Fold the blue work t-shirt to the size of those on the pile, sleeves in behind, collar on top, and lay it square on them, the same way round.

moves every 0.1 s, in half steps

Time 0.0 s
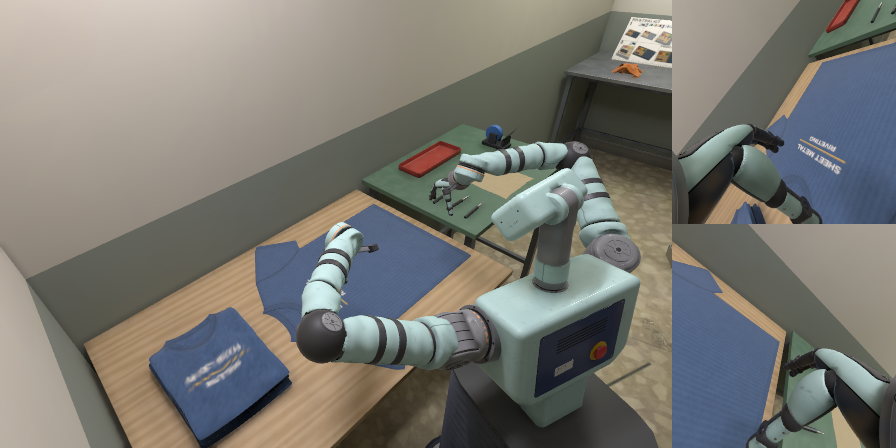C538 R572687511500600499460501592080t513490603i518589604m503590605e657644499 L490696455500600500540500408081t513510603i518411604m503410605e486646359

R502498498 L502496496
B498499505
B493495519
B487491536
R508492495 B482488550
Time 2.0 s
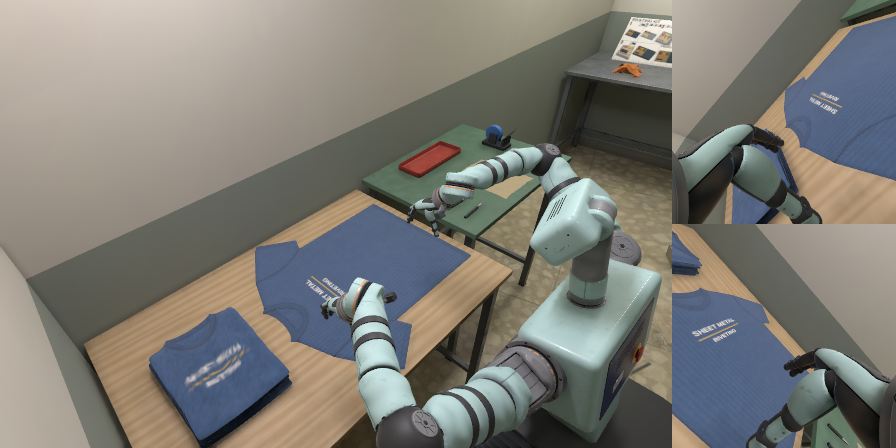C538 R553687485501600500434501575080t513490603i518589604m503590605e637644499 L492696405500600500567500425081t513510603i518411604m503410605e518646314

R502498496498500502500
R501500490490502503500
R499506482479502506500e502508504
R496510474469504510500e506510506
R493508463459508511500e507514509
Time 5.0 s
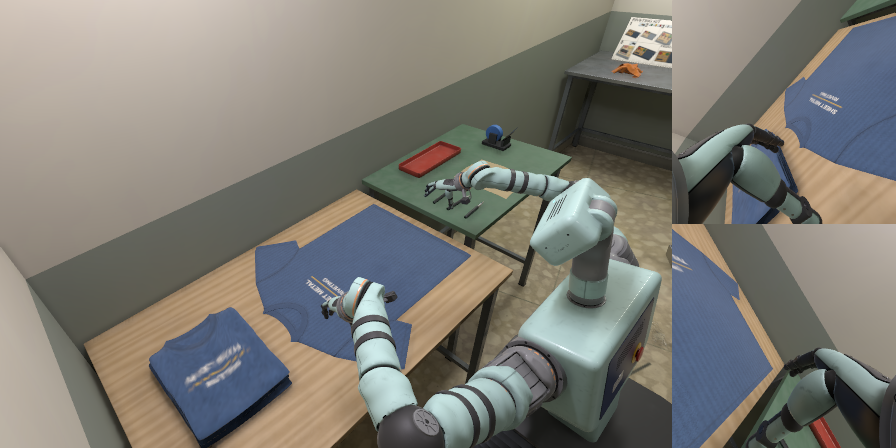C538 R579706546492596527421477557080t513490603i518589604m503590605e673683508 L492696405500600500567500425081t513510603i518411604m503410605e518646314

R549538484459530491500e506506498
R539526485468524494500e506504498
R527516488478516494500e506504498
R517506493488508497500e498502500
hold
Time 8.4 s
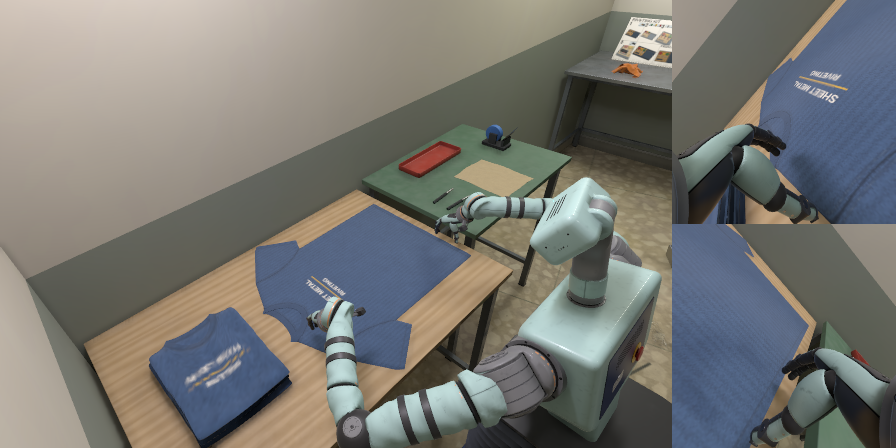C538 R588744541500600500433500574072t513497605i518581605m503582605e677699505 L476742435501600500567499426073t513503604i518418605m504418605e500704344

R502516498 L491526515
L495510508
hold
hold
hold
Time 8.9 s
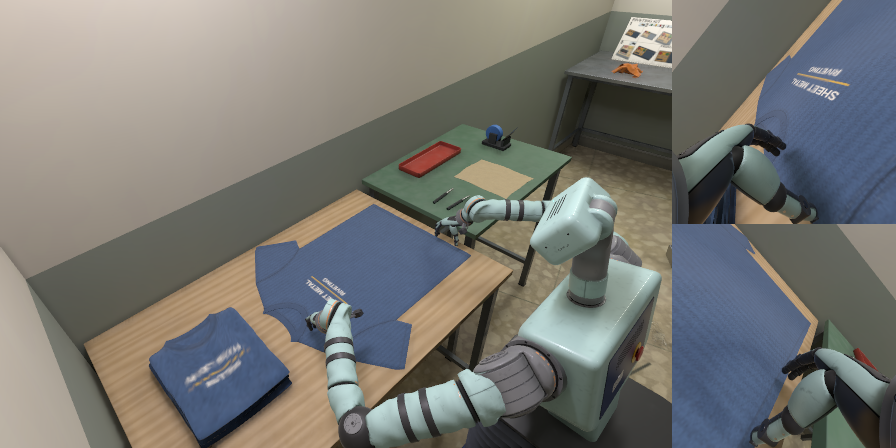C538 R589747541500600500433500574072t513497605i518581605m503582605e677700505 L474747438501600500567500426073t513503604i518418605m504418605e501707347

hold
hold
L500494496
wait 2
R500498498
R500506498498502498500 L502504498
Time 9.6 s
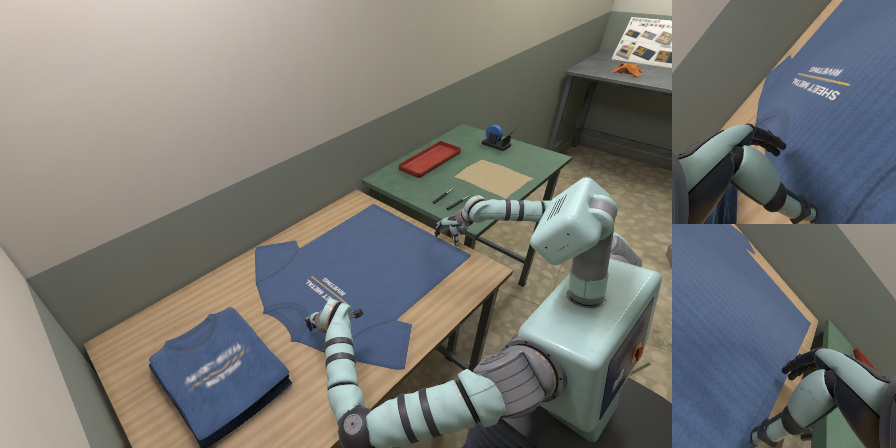C538 R589747541500600500433500574072t513497605i518581605m503582605e677700505 L474747437500600500567500426073t513503604i518418605m504418605e501707346

R498514496 L502514500500500502500
R498518496500500500500 L502520500
R498520496 L502520500
R498516496 L502514500
R500508498 L502506500
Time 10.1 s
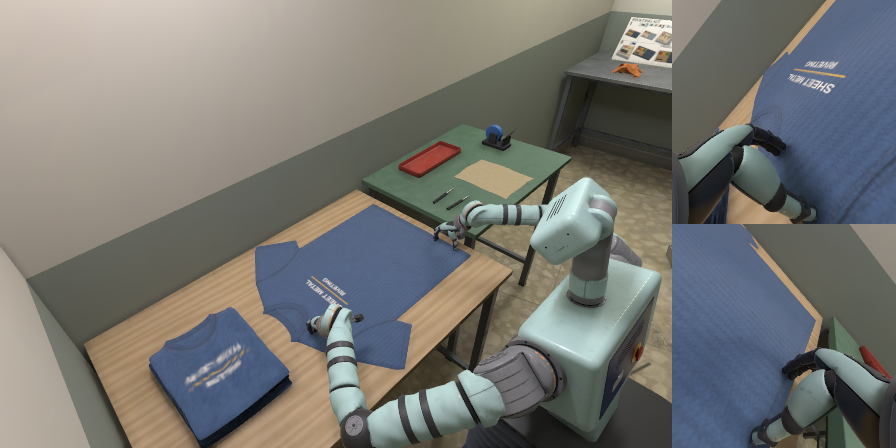C538 R588753540501600499433501575072t513497605i518581605m503582605e675703504 L474752438500600500567500426073t513503604i518418605m504418605e502709347

R502502498 L502502500
R502502498 L502502498
R502504498m500499500
L500500498
L500502500
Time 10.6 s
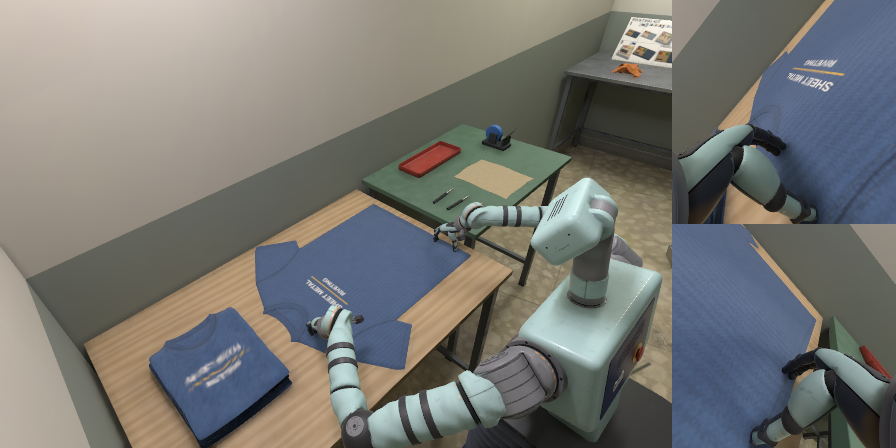C538 R588754540500600500433500575072t513497605i518582605m503583605e676704504 L474753438500600500567500426073t513503604i518418605m504418605e502710347

L502504500
Rt500499500
R500504500 L500504498
Ri500500501
Rm501498501 Lm500501501
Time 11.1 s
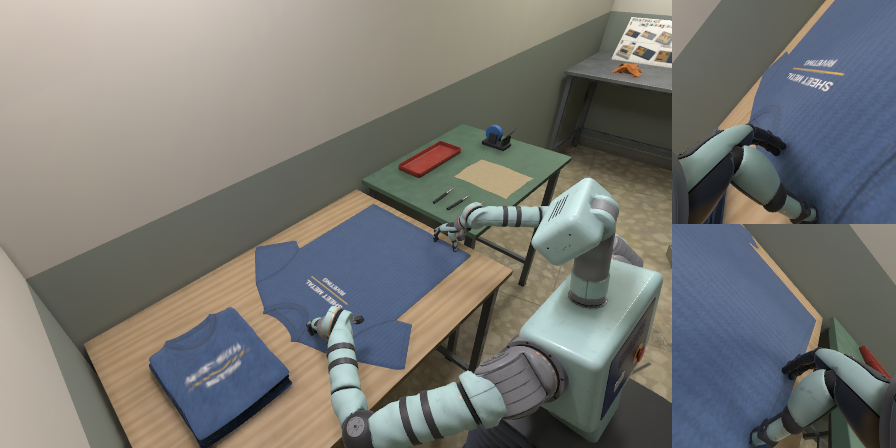C538 R588754540500600500433500575073t513497605i518582605m503582605e675704504 L474753438499600500567501426073t513503604i518418605m504418605e502710347

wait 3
Rt500504500i500498500m500495501 Lt500495500i500505500m500505500
R502502498i500498499 Lt500494500
Rt500504500m500495500 Lt500494500i500505500m500505500
Rt500504500i500497500m500495500 Lt500494500i500506500m500506500
Rt500504500i500495500m500495500 L502502498t500493500i500506500
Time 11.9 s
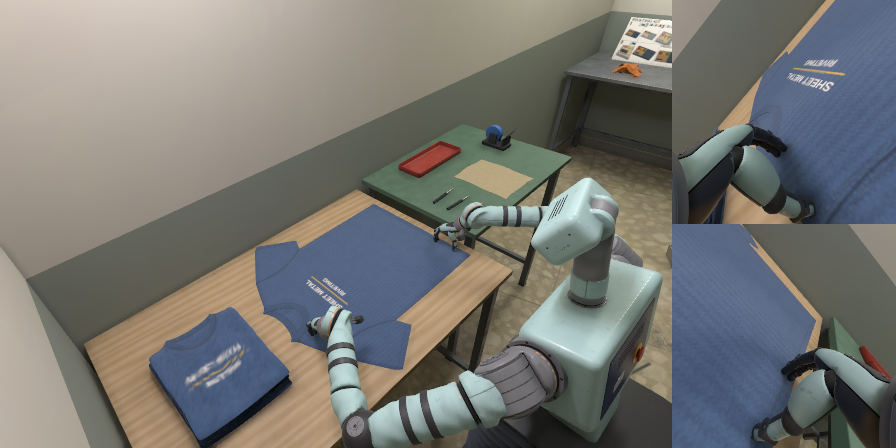C538 R588754541500600500433500575066t513500605i518579605m504580605e675704504 L474753438499600500567501426064t513499604i518423605m504421605e502710347

Rt500505500i500495500m500495500 Lt500493500i500506500m500506500
Ri500495500m500495500 Lt500493500i500506500m500505500
Rt500505500i500495500m500495500 Lt500494500i500506500m500505500
Ri500494500m500495501 Lt500494501i500506501m500505501
Rt500505500m500495501 Lt500494501i500506501m500505501
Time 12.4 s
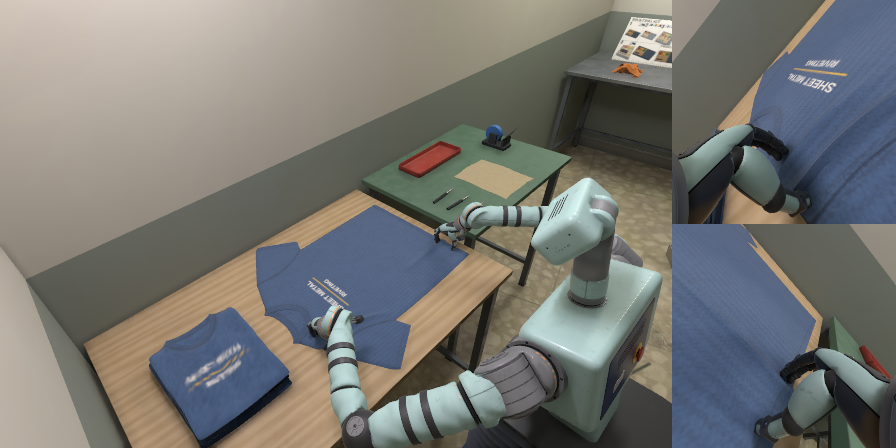C538 R588753540500600500433500575056t513505604i518573605m504574605e675704504 L474753438499600500567501426051t513492604i518430605m504428605e502710347

R502504498t500505500i500494500m500495500 Lt500495500i500505500m500505500
Rt500505500i500495500m500495500 Lm500505500
Rt500505500i500495500m500495500 Lt500496500i500505500m500505500
Ri500495500m500495500 Lt500496500i500505500m500505500
R500502500t500505500i500495500m500495500 Lt500496500i500505500m500505500
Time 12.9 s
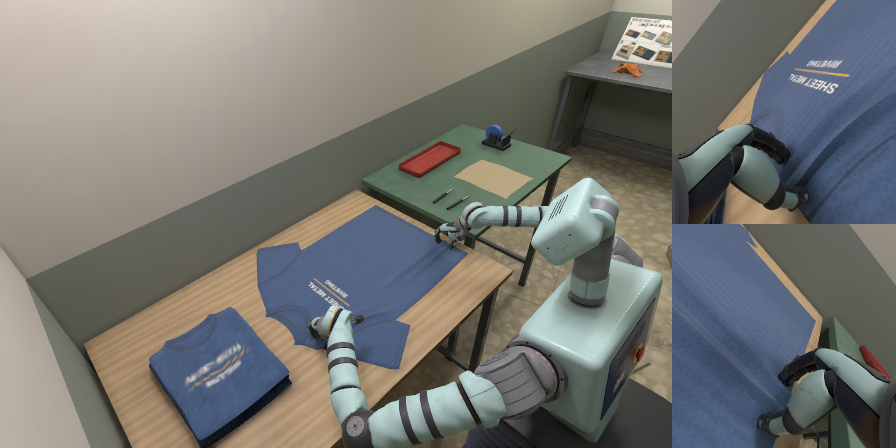C538 R588753540500600500433500575047t513509604i518568605m504569605e675704504 L474753438499600500567501426042t513488605i518434606m504434605e502710347

Ri500495500 Lt500495500i500506500m500505500
R502504498t500504500i500495500m500496500 Li500506500m500505500
Rt500504500i500495500m500496500 L500502498t500495500i500506500m500505500
R502502498t500505500i500495500m500496500 Lt500495500i500507500m500505500
Ri500495500m500496501 L500504498t500495500i500507500m500505500
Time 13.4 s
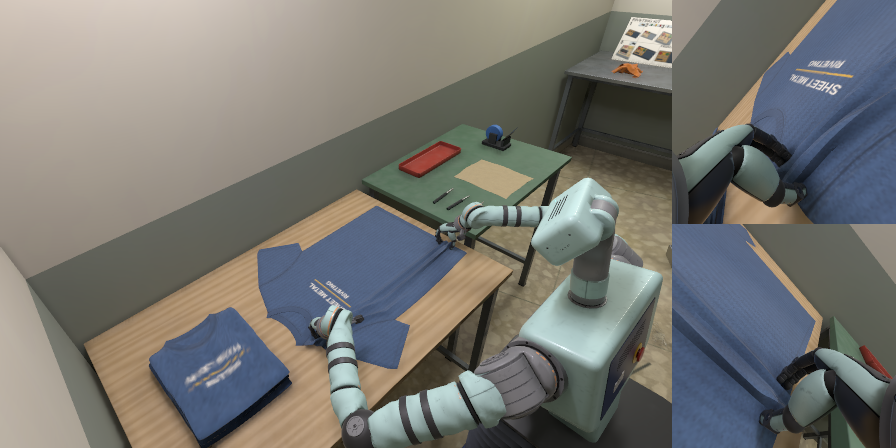C538 R588753540500600500433500575037t513513605i518562605m504564605e675704504 L474753438499600500567501426031t513484605i518441606m504440605e502710347

Rt500505500i500495500m500496501 Lt500495500i500507500m500505500
R502504498t500505500i500495500m500496500 Lt500495500i500507500m500505500
Rt500505500i500495500m500495500 Lt499494500i500508499m500505500
Rt500505500i500494500m500495500 Lt499494500i500508499m500505500
Rt500505500i500494500m500495500 L502504498t499494500i500508500m500505500
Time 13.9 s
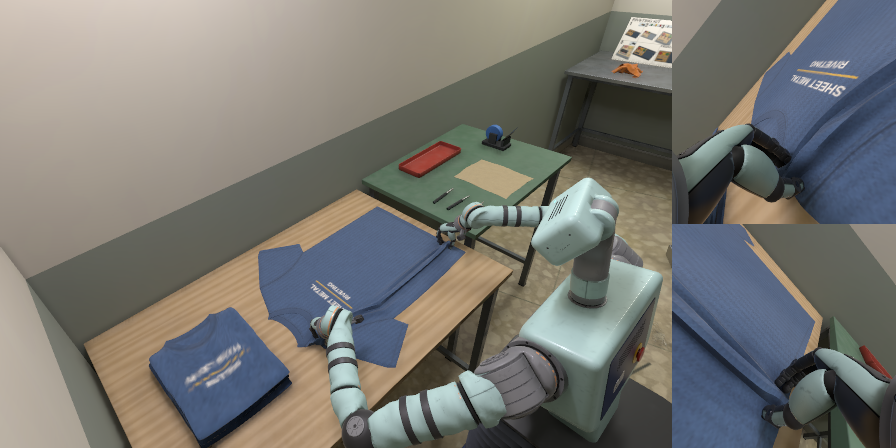C538 R588753540500600500433500575025t513519605i518555606m504557605e675704504 L474753438499600500567501426015t513477605i518451606m504448605e502710347

R502502500t500506500i500494500m500495500 Lt500493500i500507500m500505500
Rt499506500i500494500m500495500 Lt500493500i500508499m500505500
Rt499506500i500493500m500495500 Lt500492499i500508498m500506500
R502504498t499507499i500493499m500495500 Lt500496499m500506500
Rt500507499i500492499m500495500 Lm500506500
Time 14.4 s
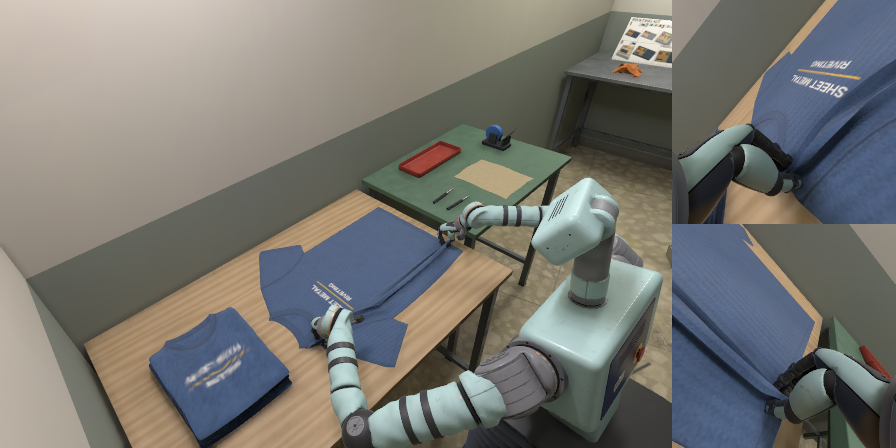C538 R588753540500600500433500575011t513525605i518547606m504550605e675704504 L474753438500600500567500426005t513474606i519459605m504455606e502710347

Rt500507500i499493499m500495500 Lt500494499i499503499m500503499
Ri499498499m500495500 Lt501483495i498509496m500504497
Rt500502499m500494500 L502502498t502470489i497516492m500508495
R502504498m500494499 L500502498t504461480i496523486m501511493
Rm500493499
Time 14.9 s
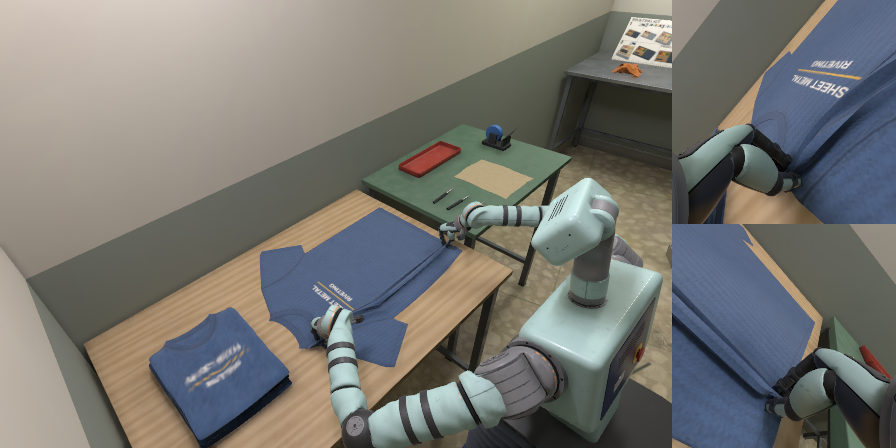C538 R588753540500600500433500575005t513525605i517543606m504543606e675703504 L474753438500600500567500426002t513472606i518459605m502458605e502710347

R502502500t500516496i500491497m500497498 L500504498i496524486
R502502498t502528490i498483493m500494496
Rt504538481i497477487m501491493
Rt504538481m501489493
R500504500
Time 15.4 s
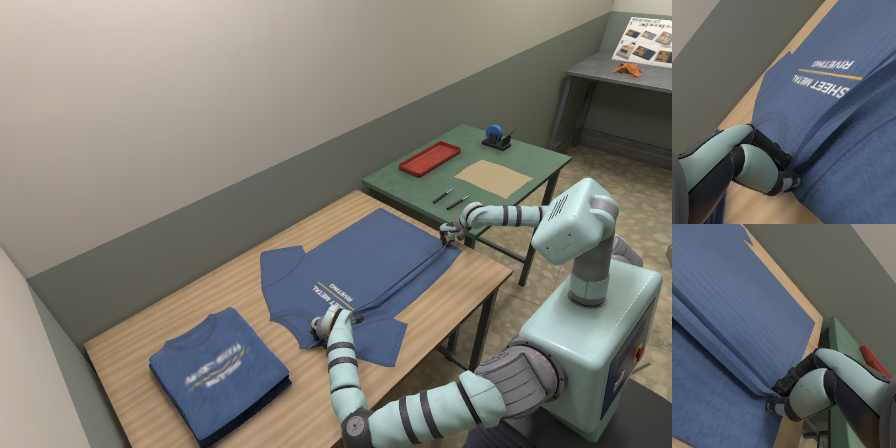C538 R588753540500600500433501575001t513527605i518541605m502542605e675703504 L474753438500600500567500426001t513472605i518458606m501458605e502710347

hold
hold
hold
hold
hold
L500506500
hold
L500504498
R500504500
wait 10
L500506500
hold
L500504498
hold
hold
hold
hold
hold
hold
hold
hold
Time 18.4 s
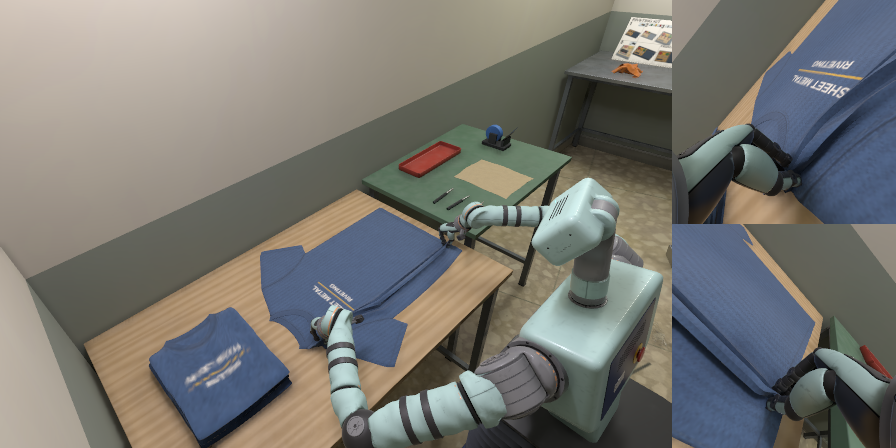C538 R588753540500600500433501575002t513528605i518541605m503543605e675704504 L474753438500600500567500426001t513472605i518458606m501458605e502710347

R500494500 L500496498
R502484500 L500488498
R502478498 L500480500
R502472496502500502500 L502474498
R504464496506500504500 L504464494504500502500
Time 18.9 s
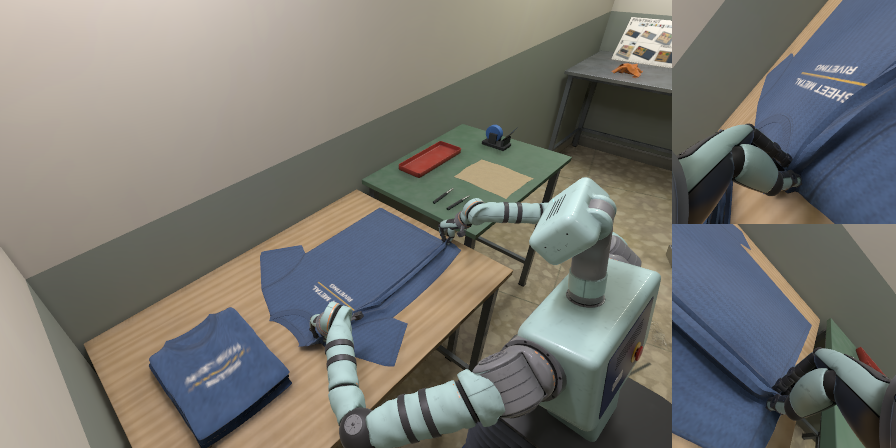C538 R588749540499600501433499575002t514528605i518542605m503543605e676701504 L474749438499600500567501426001t513472605i518458606m501458605e501708347

R506456494508498507500 L504456494508500507500
R506454494508500507500 L504452494509500509500
R504452494508500507500 L504452494510500507500
R504448494509500509500 L505450492508500507500
R507442492509500509500 L507444492509500509500
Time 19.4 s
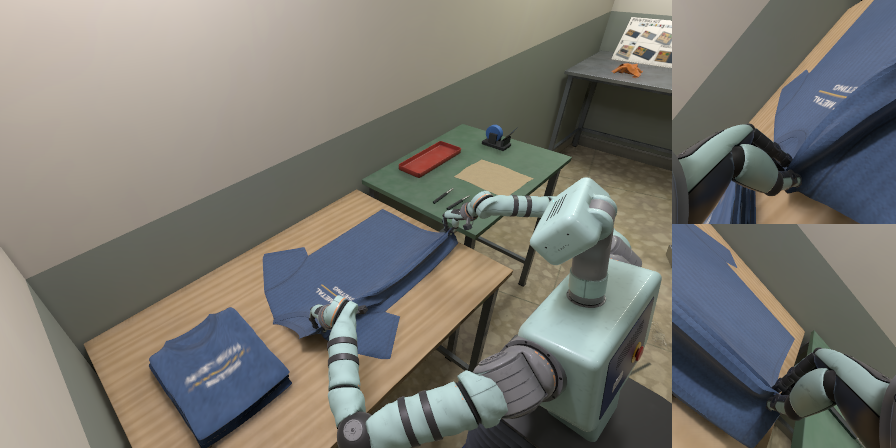C538 R589735539492599509434488574002t514528605i518542605m503544605e681696504 L475736437492599509566512426001t513472605i518458606m501458605e500704342

R509440491509500509500 L509440491509500509500
R509440491509500509500 L509440489509500509500
R509442491509500509500 L509440489509500509500
R509442491509500509500 L507440490511500509500
R509440491509500509500 L507442490511500509500
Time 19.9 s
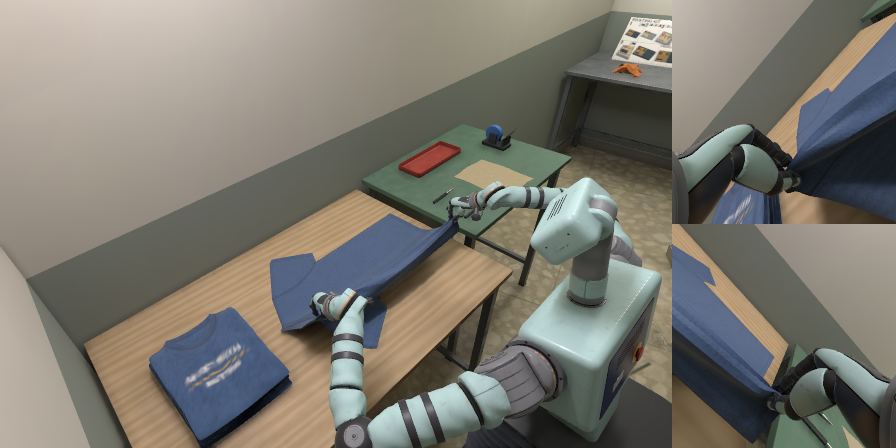C538 R591719538484597518435476572002t514529605i518542605m503544606e687690504 L477719435483597518565525428001t513472605i518458606m501458605e500697337

R509440491511498511500 L509440491509500509500
R509440491511500511500 L509440491509500509500
R509444491509500509500 L509446491509500509500
R506466494 L504466494
R502488498 L502488498
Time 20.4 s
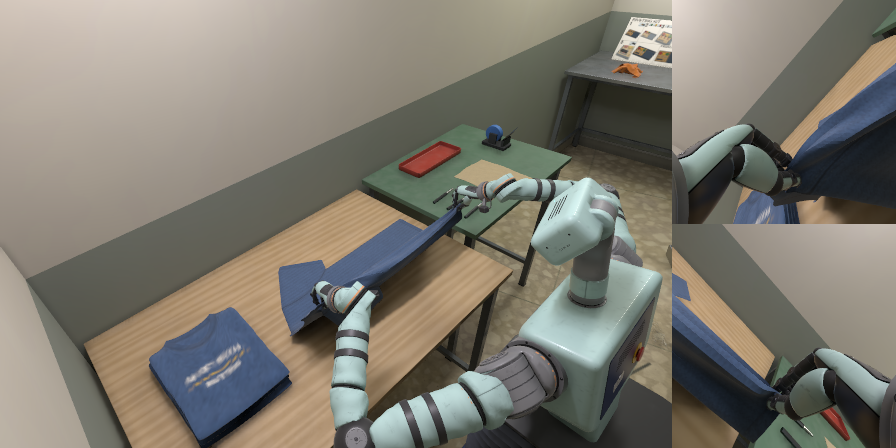C538 R592707536477594525437466570002t514529605i518542605m503544606e691683503 L478707433477594525563534430001t513471605i518457606m501458605e500692334

L500496498502500500500
hold
hold
hold
hold
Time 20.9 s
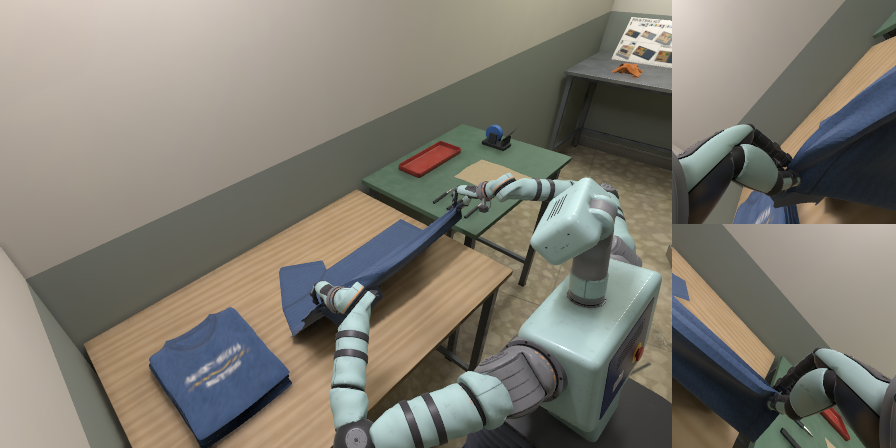C538 R592707536477594525437466570002t514529605i518542605m503544606e691683503 L478707433477594526563534430001t513471605i518457606m501458605e500692333

hold
R502498498
hold
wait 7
R507466492502500502500 L507468492502500502500
R513438485504500502500 L513438487
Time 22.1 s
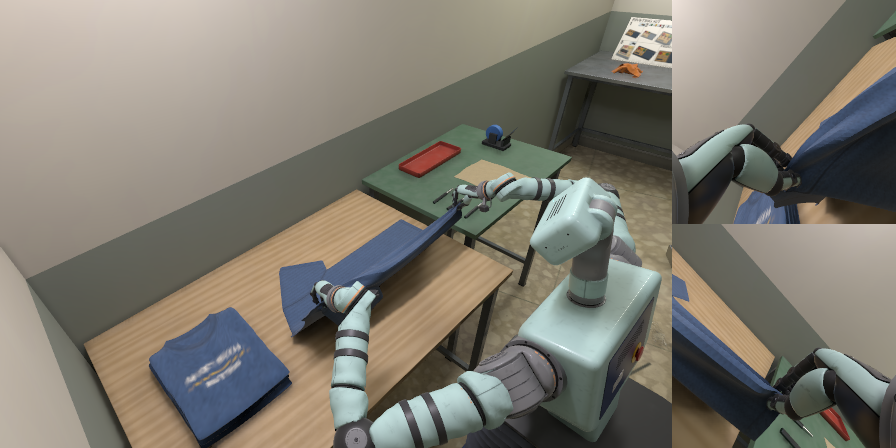C538 R592706536477594525437466570002t514529605i518542605m503544606e691682502 L478706433477594526563534430001t513471605i518457606m501458605e500690333

R517428483504500502500 L515426483502500504500
R515428483504500504500 L515426483504500504500
R515428485504500504500 L513428485504500502500
R515430485504500502500 L513428485504500502500
R513428485504500502500 L513428485504500504500
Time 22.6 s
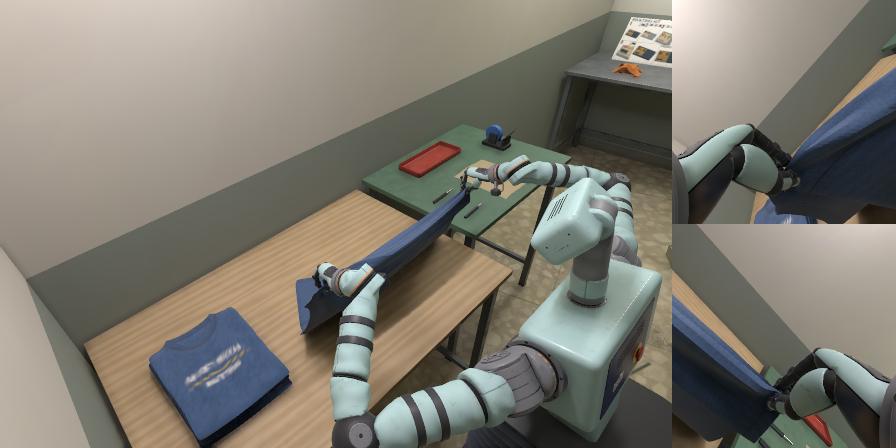C538 R596685532474592529438461568002t514529605i518542606m503544606e695672500 L482685429474592529562539432001t513471605i518457606m501458605e500679331

R513428483504500504500i496476486 L513430485
R515430483504500504500 L513428483504500502500
R515430483 L513428483504500502500
R515430485502500502500 L513430485504500504500
R513430487504500504500 L513430487
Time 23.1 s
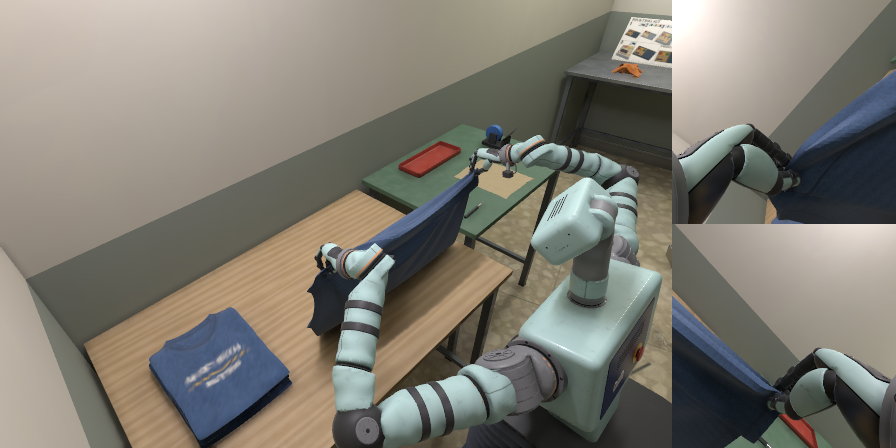C538 R599668528472591531439458567002t514529605i518542606m503544606e696664498 L485668426472591531561542433001t513471605i518457606m501458605e501669330

R513430487 L513430485502500502500
R513430485502500502500 L513432485502500502500
R513430485504500502500 L511430485504500502500e496484522
R513432485504500502500 L513430485504500502500
R513432485504500502500 L513432487504500504500
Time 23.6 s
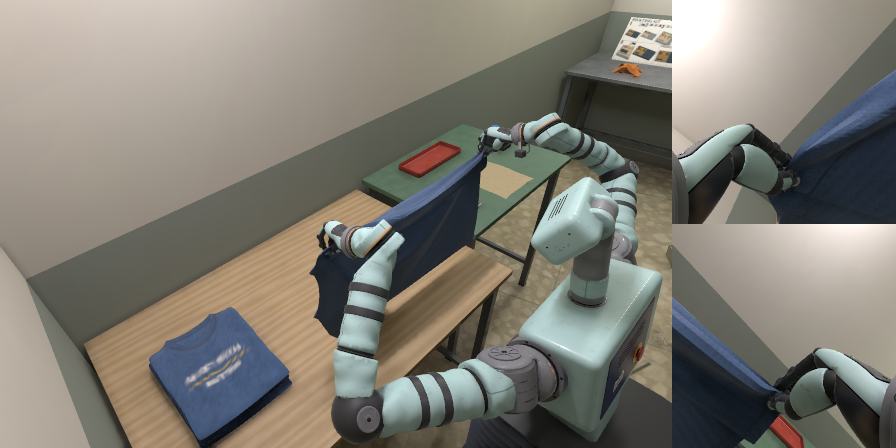C538 R603647524469589534441454566002t514529605i518542606m503544606e693659499 L489647422470589534560545434001t513471605i518457606m501458605e501662334

R513432487 L513434487
R511444491502500502500 L509444491
R506458494 L504456494
R504464496 L504464494
R502464494 L504466494
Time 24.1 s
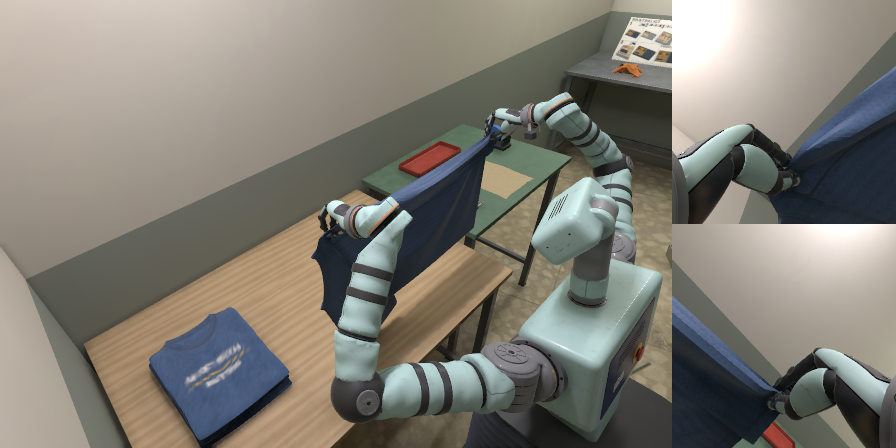C538 R604634522469588535441453566002t514529605i518542606m503544606e688655500 L491633420469589534559546434001t513471605i518457606m501458605e501656339

R504464494 L504464496
R504466494 L504466496
R502478496 L504478496
L502490496
hold
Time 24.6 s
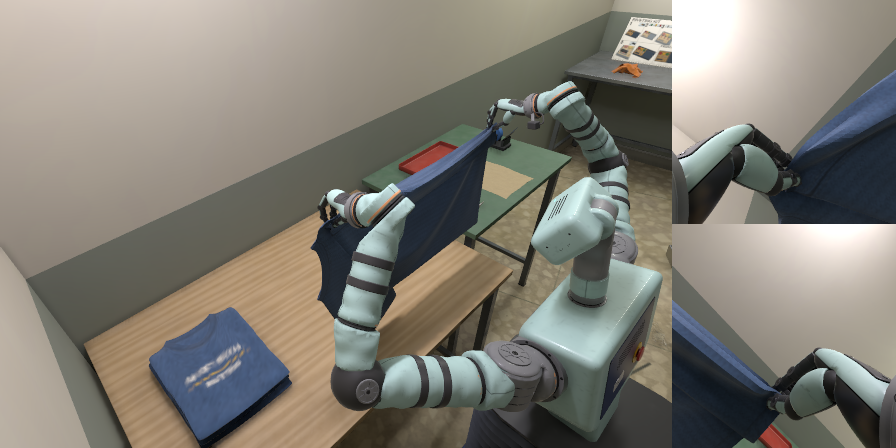C538 R605627522468588535441453565002t514529605i518542606m503544606e684652500 L491627420469589534559546434001t513471605i518457606m501458605e501653342

hold
hold
hold
hold
hold
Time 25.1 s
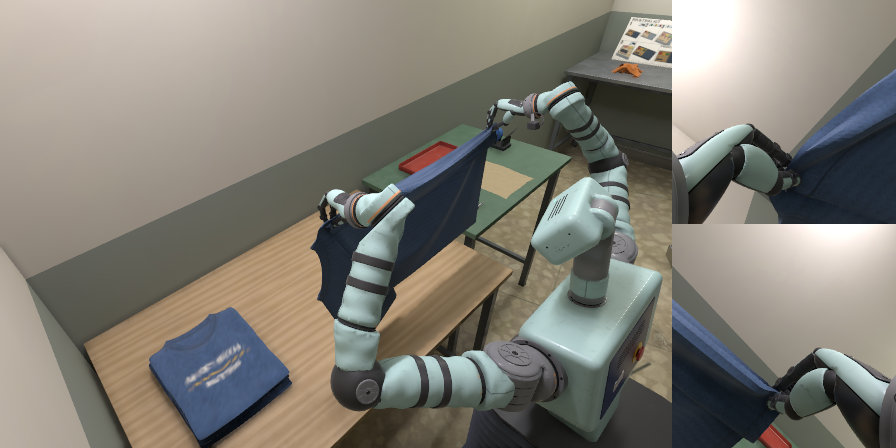C538 R605627522468588535441453565002t514529605i518542606m503544606e684652500 L491627420469589534559547434001t513471605i518457606m501458605e501653341

hold
hold
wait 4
R496506506 L494506506
R487516515 L485516513502500500500
R482520521 L483520517
